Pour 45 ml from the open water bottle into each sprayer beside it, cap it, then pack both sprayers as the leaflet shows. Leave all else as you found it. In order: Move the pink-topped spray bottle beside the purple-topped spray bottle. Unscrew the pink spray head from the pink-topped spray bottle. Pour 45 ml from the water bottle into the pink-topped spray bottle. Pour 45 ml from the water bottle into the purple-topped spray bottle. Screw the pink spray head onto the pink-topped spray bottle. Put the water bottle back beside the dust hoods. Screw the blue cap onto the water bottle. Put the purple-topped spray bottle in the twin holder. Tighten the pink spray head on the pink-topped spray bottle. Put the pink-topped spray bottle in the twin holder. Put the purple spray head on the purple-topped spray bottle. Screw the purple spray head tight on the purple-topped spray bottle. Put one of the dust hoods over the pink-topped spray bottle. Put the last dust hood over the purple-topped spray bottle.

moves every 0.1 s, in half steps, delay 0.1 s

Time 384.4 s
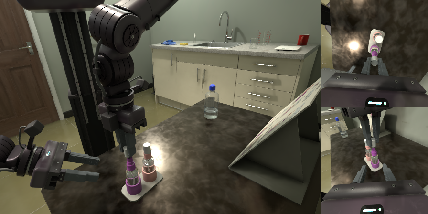C525 R453585335585547524527500404048e351509363 L473577341500600500579499438020e519473387

hold
L499500504
L499504502
L501510502502500501500
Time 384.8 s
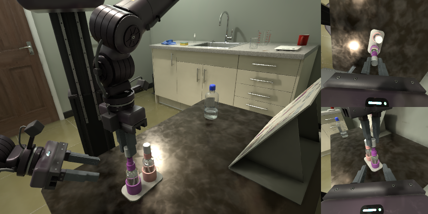C525 R453585335585547524527500404048e351509363 L473577341500600500579499438020e519473387

L501512502504500499500
L499510502508500494500
L498508499513500489500
L496506499516500488500
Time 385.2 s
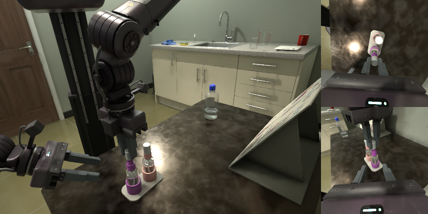C525 R454585335585547524527500404048e351509363 L473580341503600505579500438020e513474384

L496504499514500487500
L499504502508500492500
L501504504503500497500
L505502505
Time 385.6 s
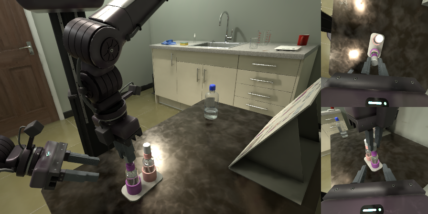C525 R453585335585547524527500404048e351509363 L472581340510599514579500438020e506475379

L505500505500500500500
L505500505499500502500
L503500505497500503500
L501500504492500506500
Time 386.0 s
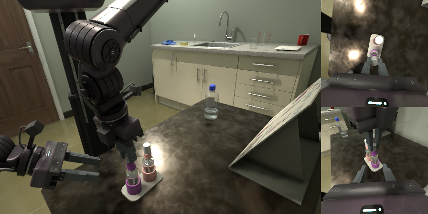C525 R453585335585547524527500404048e351509363 L473582341510599513579501438020e507475380

L501502504489500509500
L501502502487500511500
L501500502487500509500
L499500502490500507500
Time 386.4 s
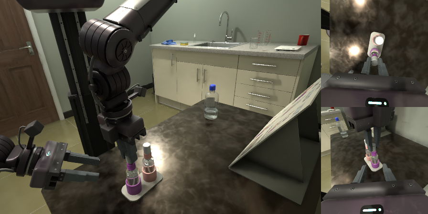C525 R453585335585547524527500404048e351509363 L473582341503600505579500438020e515475385

L498500501492500506500
hold
hold
hold
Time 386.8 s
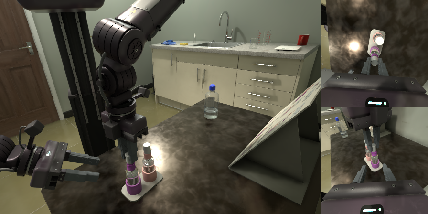C525 R453585335585547524527500404048e351509363 L473583341500600500579500438020e517475387

L501500502
L501502502
L499504502
L499504502
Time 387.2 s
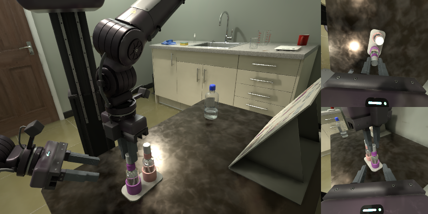C525 R453585335585547524527500404048e351509363 L473583341500600500579500438020e517475387

L499504502
hold
hold
L501502504500500500516
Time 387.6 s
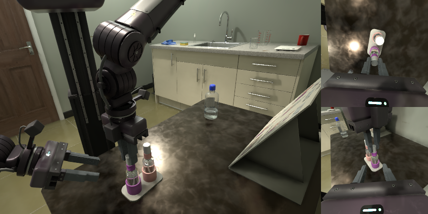C525 R453585335585547524527500404048e351509363 L473584341500600500579500438020e517476387

hold
hold
hold
L499500502
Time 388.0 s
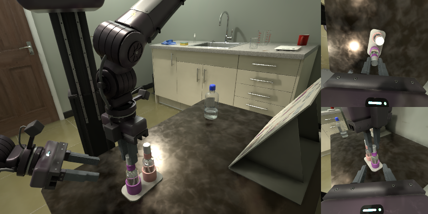C525 R453585335585547524527500404048e351509363 L473584341500600500579500438031e517476387

hold
hold
L501492502
L501482502
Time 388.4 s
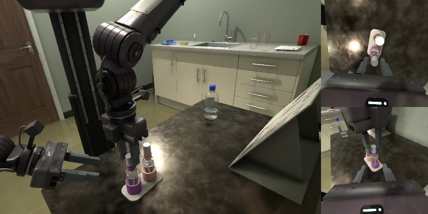C525 R453585335585547524527500404048e351509363 L473584341500600501579500438036e517476387

L501466502
L499452502
L499440502
L501436504
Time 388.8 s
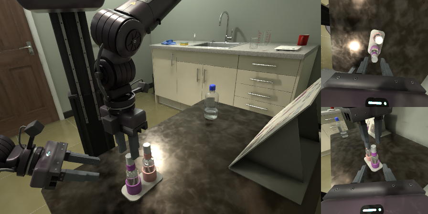C525 R453585335585547524527500404048e351509363 L473576341500600500579500438036e520471387

L501440502
L501448502500500500500
L499462502
L499478502
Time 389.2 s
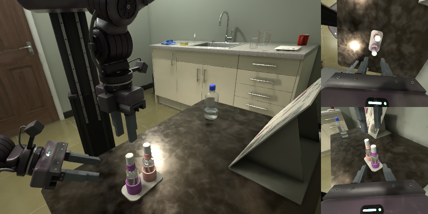C525 R453585335585547524527500404048e351509363 L473563341500600500579500438036e523466388

L499490502
hold
hold
hold
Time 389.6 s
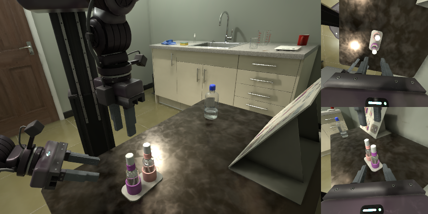C525 R453585335585547524527500404048e351509363 L473561341500600500579500438036e523466387

hold
hold
hold
hold
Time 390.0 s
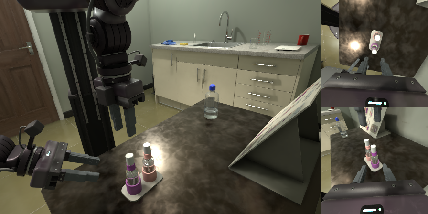C525 R453585335585547524527500404048e351509363 L473562341500600500579500438036e523466387

hold
hold
hold
hold
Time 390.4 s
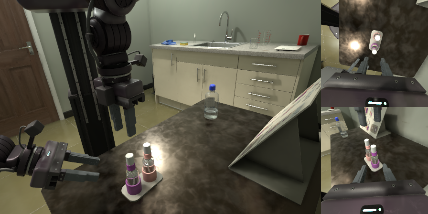C525 R453585335585547524527500404048e351509363 L473562341500600500579500438036e523466387

hold
hold
hold
hold
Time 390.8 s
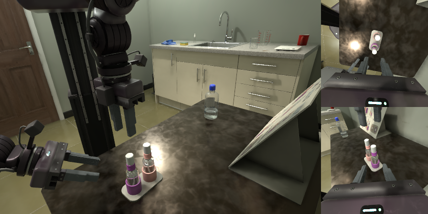C525 R453585335585547524527500404048e351509363 L473562341500600500579500438036e523466387

done
